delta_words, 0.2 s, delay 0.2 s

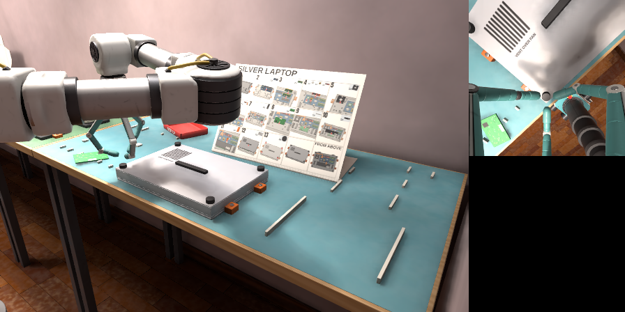R -295 369 835, 0 100 0, -39 0 -92, 27, tips 0 -20 168, 17 10 167, -17 10 167. Base. Camera 418, 0 39 92, 100 1 0

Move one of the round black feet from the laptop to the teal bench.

R left 1 down 14 ccw 1t500500500i500500501m499500501 B500500500
